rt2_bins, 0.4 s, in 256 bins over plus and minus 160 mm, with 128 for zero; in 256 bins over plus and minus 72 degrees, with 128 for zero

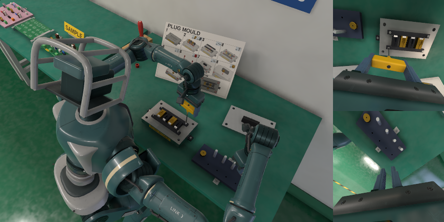R 381 -401 183, -1 0 -100, 97 -24 -1, 16. L 406 -65 154, 1 0 -100, -14 99 -1, 75. Base. Camera -48 -517 944, 37 49 -79, 82 -57 2

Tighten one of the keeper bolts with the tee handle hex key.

0 128 128 128 128 128 128 218 127 126 128 128 127 46 102 128 128 128
